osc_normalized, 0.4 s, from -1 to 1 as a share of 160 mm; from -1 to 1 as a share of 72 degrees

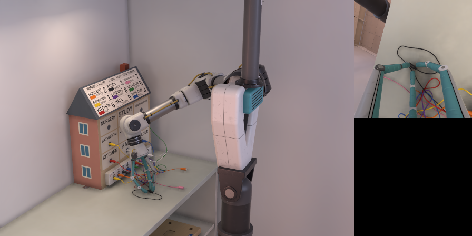R 475 -260 15, -33 7 -94, 92 -18 -34, 19, tips 0 -16 199, 14 8 200, -14 7 200. Base. Camera -472 1439 1011, 41 -85 -33, -90 -43 -1

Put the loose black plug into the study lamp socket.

[-0.024, 0.005, 0.001, 0.000, 0.000, 0.000, 0.78, 0.000, 0.000, 0.000, 0.000, 0.000, 0.000, 0.000, 0.000, 0.000, 0.000, 0.000, 0.000]
